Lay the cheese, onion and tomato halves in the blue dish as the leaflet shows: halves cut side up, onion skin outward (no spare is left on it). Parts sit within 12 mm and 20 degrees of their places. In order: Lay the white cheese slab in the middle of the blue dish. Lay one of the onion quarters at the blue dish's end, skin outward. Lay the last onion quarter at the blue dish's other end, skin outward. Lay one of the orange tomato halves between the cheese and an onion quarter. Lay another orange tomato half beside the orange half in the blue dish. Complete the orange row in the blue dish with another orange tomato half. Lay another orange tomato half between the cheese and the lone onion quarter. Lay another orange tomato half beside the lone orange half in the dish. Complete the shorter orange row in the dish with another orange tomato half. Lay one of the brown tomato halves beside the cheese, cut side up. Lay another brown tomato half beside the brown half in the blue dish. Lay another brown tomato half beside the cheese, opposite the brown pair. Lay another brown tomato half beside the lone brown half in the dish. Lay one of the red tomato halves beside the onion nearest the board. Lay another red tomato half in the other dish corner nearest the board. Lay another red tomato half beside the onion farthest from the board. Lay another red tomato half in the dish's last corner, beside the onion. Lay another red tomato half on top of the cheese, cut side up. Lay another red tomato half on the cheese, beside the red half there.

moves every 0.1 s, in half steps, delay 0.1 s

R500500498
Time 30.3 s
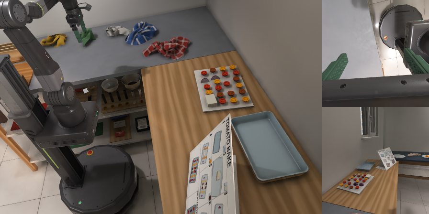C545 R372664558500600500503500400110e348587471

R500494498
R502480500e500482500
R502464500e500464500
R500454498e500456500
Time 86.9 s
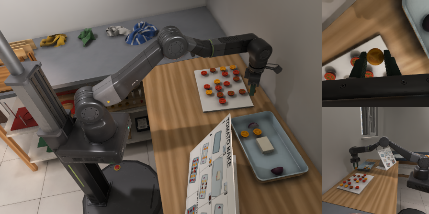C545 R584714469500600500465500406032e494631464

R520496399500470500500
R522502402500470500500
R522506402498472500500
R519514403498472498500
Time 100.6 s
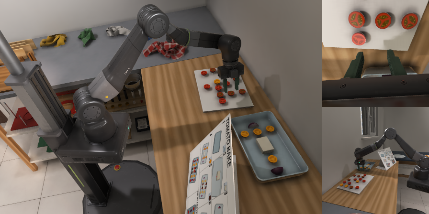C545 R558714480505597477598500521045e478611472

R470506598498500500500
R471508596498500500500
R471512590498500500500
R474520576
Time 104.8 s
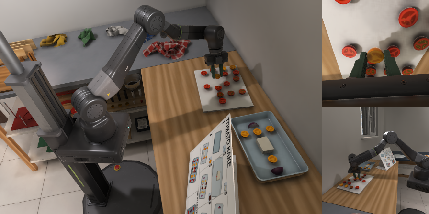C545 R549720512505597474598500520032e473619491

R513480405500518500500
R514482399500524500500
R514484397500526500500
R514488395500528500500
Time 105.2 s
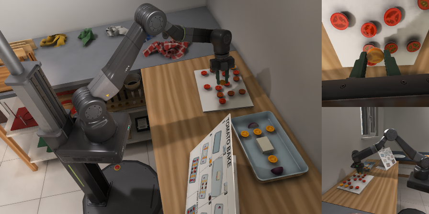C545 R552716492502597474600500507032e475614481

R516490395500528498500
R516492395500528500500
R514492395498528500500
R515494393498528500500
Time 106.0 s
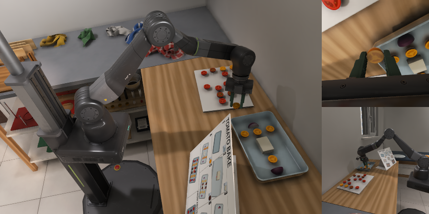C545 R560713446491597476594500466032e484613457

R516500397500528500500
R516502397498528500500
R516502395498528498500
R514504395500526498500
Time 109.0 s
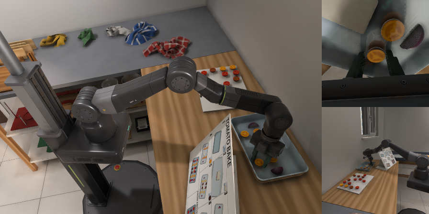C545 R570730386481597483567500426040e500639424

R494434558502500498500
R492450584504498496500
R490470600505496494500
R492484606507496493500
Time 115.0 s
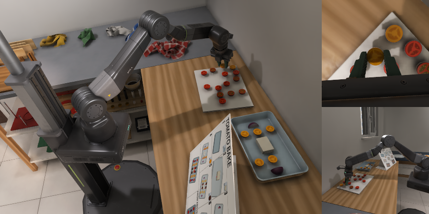C545 R561724542516597520579500438032e476626494

hold
hold
hold
R503488472
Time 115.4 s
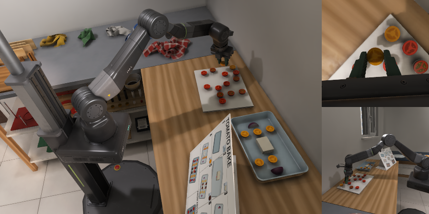C545 R561721542516597520579500438032e476625493

R511480445500504500500
R520476420500510500500
R521480406500516500500
R524482398500522500500
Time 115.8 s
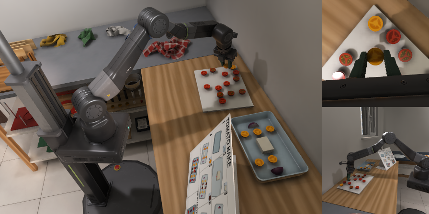C545 R565717529517597519575500434032e477621488

R524486396500526500500
R524488396500528500500
R524490394500528500500
R524492394500528500500
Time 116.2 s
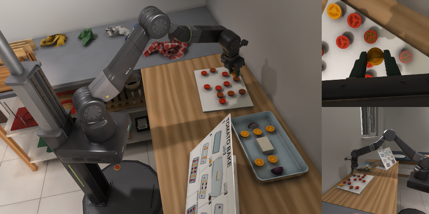C545 R570715506520597516561500421032e479615477

R524494394500528500500
R524492396500528498500
R524492396498526498500
R524494394498526500500
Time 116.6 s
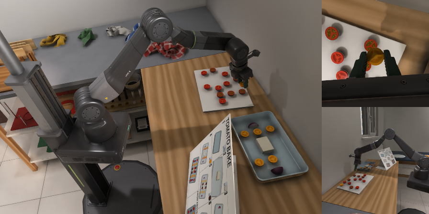C545 R576714486523597512545501411032e481613467

R524496394500528500500
R524498394500528500500
R524498396500528500500
R524498396500528500500
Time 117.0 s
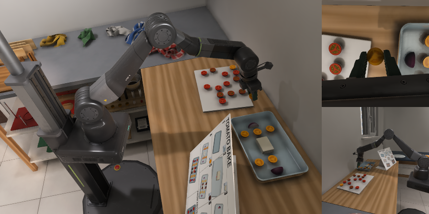C545 R582713460525597506523500403032e485613457

R524498394500526500500
R522502394500526500500
R524502396498528498500
R524502396498528498500
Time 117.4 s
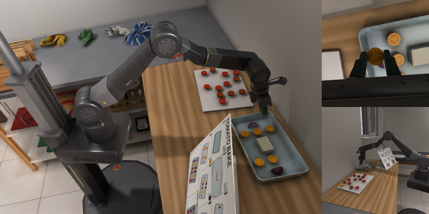C545 R588714437526597501503501400032e489617446

R522504396500528500500
R524504396500528500500
R524506396500526500500
R522512398500522500500
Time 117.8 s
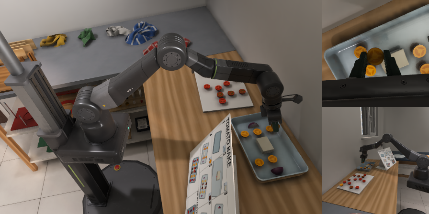C545 R594715414525597496481500402032e493623436

R522520402498520500500
R518532417498512498500
R514544437500506498500
R508550461
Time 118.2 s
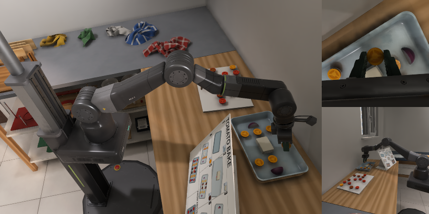C545 R598721394525597493470500405032e499635426

R504550482
R500540496
R498530502498500500508
R498514502
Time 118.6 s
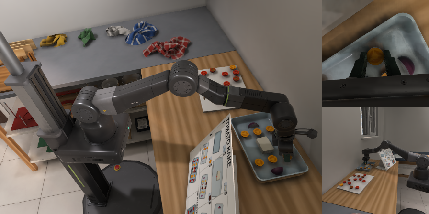C545 R599730390525597493469501405032e502643423

hold
hold
hold
hold
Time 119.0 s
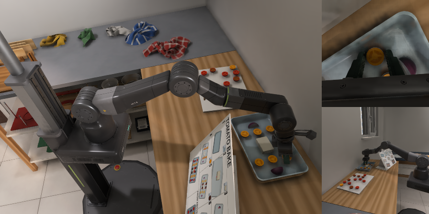C545 R599732390525597492469500405040e502644423

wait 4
R498498504
hold
hold
hold
R496468502
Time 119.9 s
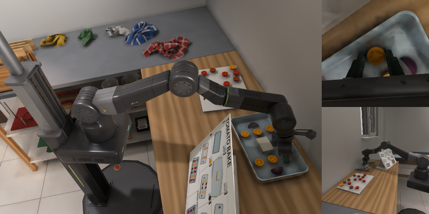C545 R599732391525597492469500405040e502644423

R495438508500500500504
R491424533
R484432563502500502500
R477450586501502506500
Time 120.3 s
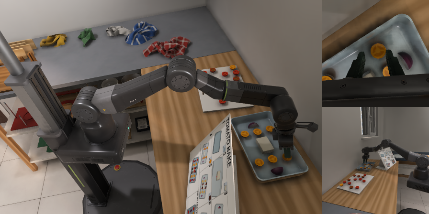C545 R599722394525597492469500405040e500637425

R474470600503502508500
R474484606503502508500
R473488608503504508500
R473492608503504510500
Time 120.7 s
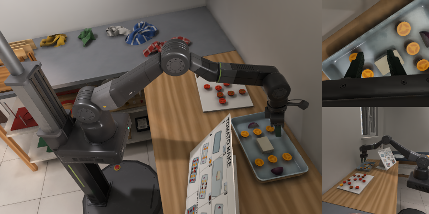C545 R594714414520598493468500405044e496627436

R473494608503504510500
R473498608505502509500
R474498606505502509500
R472498606503504508500
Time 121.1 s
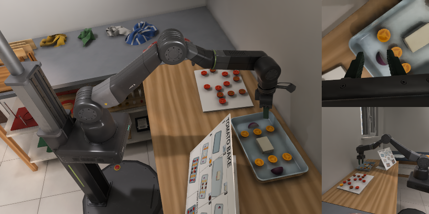C545 R589714435513599495465500406044e494624448

R473502608503504508500
R473504608505502511500
R474506604505502511500
R474510602503504508500
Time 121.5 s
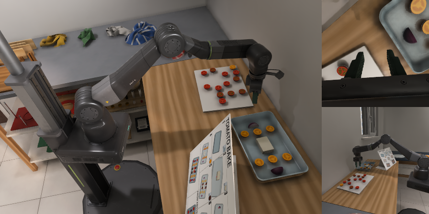C545 R583714462506600498463500407044e492625459

R474514598503504506500
R478520584504502504500
R484526565
R488534541
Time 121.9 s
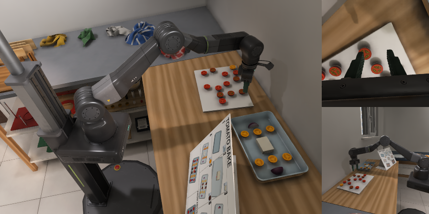C545 R578718484500600500461500408044e491629470

R494534523
R495520508
R498506500
R498498498
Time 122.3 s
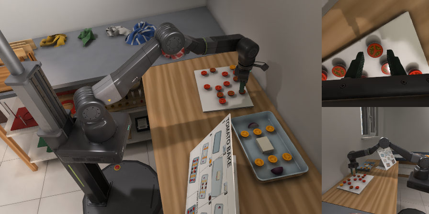C545 R577724490500600500461500408044e491632474

hold
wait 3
R498498496
hold
hold
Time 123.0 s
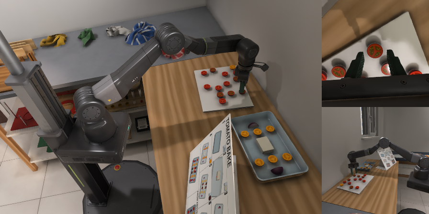C545 R577725490500600500461500408044e491632474

hold
R498512500
R498528500
R498530500
R498522498
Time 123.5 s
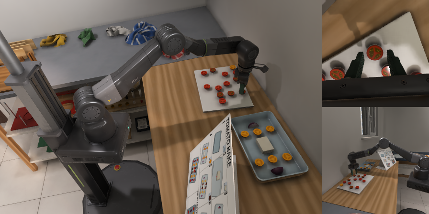C545 R577728490500600500461500408044e492634474

R498512498
R498504498
hold
R496498498500500500486
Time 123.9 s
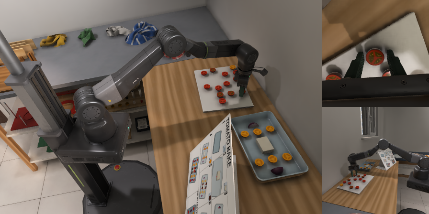C545 R577731490500600500461500408044e493636474

hold
hold
hold
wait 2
R498494500
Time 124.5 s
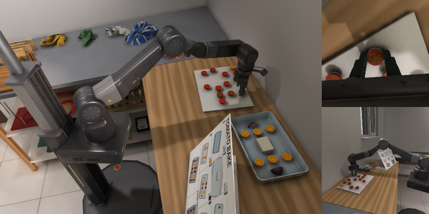C545 R577731490500600500461500408032e493636474

R498476500
R498458498
R498452498
R498458498
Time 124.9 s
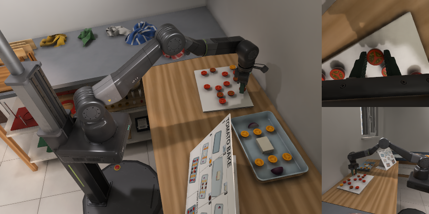C545 R577726490500600500461500408032e492633474

R498474500
hold
hold
R498498498
R499496494
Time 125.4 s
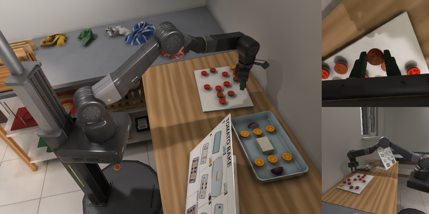C545 R577721490500600500461500408032e491631473

R497488472
R493480445
R489474423500502500500
R489476408
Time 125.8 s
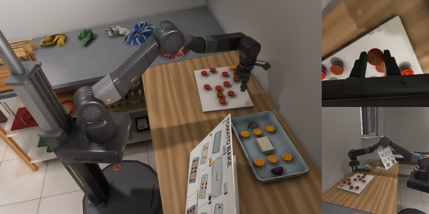C545 R577719484500600500461500408032e490628470

R490478399500504500500
R490482397
R490486397500502500500
R490488397500504500500
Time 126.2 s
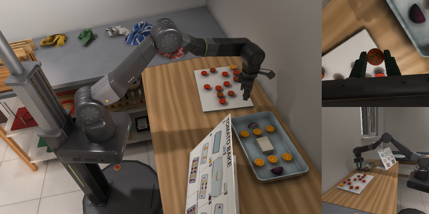C545 R575715463500600500459500409032e489620459

R488492394
R488494394500502500500
R488498394500504500500
R488500396
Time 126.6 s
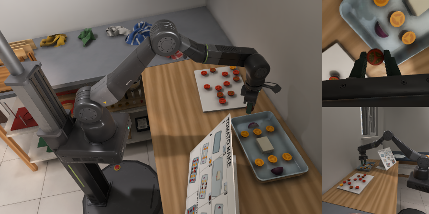C545 R573714440500600501457501410032e488616447

R490502397498504500500
R490506397
R490516399500502500500
R489524404500502500500
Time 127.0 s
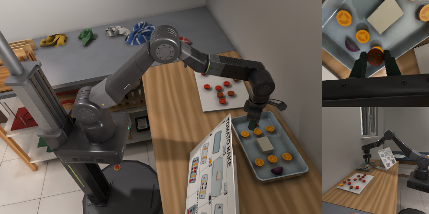C545 R571715417500600500454500411032e489616436

R491538423
R494550443498502500500
R495554467
R497552488
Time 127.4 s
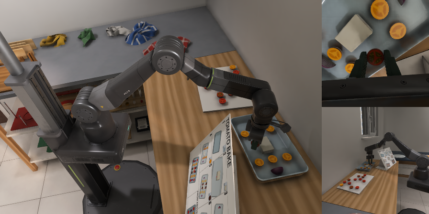C545 R569723400500600500453500412032e491621426

R498540498
R498528500500500500508
R498514500
hold
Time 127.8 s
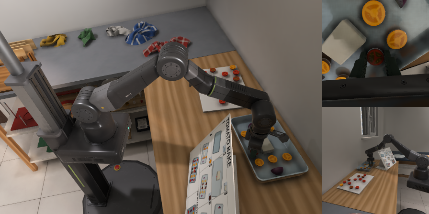C545 R569732398500600500453500412032e494626425

hold
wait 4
R498498502
R498498504
hold
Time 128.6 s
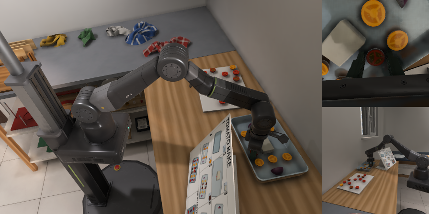C545 R569733398500600500453500412040e494626425

hold
hold
R498468500
R497438506500500500504
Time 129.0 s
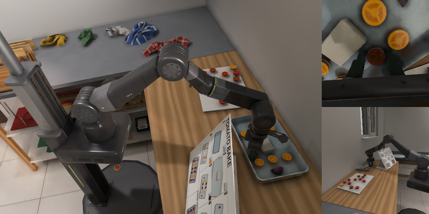C545 R569733399500600500453500412040e494626425

R495424534
R494430566
R493446590
R490468602
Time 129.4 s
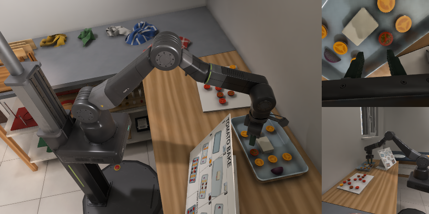C545 R568717408500600500453500412044e489617429

R489482609
R491488612
R491492612
R489496609
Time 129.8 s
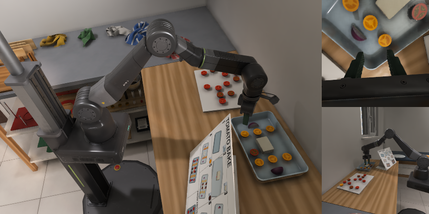C545 R567714432500600500453500412044e486612442

R489498609
R489500609
R489502609
R489506609
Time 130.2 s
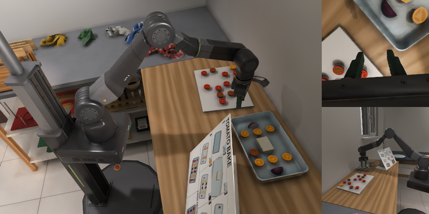C545 R565714457500600500453499412044e483611454

R492510606
R492516600
R491522588
R491528569
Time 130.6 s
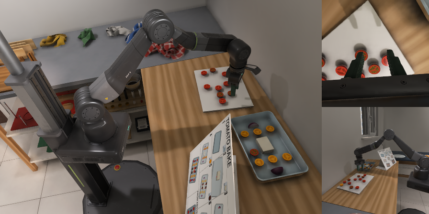C545 R564716477500600499453499412044e482614466

R494532546
R498534524502500498500
R497522508
hold
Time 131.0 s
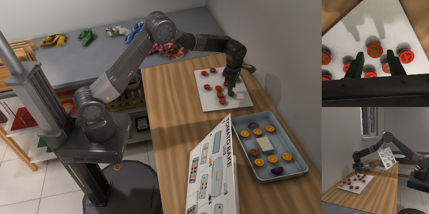C545 R563725489500600500453500412044e484619473

hold
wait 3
R498498498
R498498496
hold
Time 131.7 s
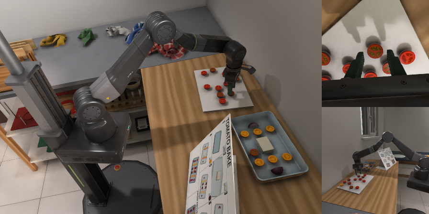C545 R562725489500600500453500412044e484619473

R498498498
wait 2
R498512500
R498526502
R496532502
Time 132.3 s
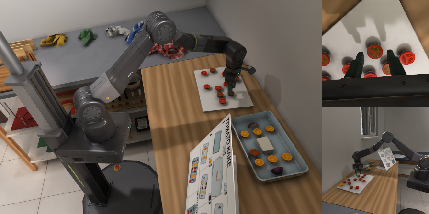C545 R563726489500600500453500412044e484620473

R496524500
R498512498
hold
hold
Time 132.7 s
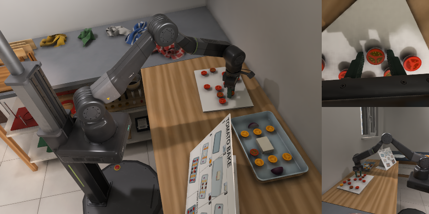C545 R562731489500600500453500412044e486622474

R498498498500500500486
hold
hold
hold
hold
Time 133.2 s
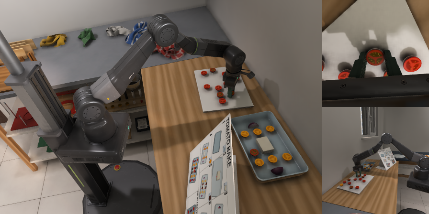C545 R563731489500600500453500412033e486623474

hold
R498494498
R498476498
R498458498
R498452500
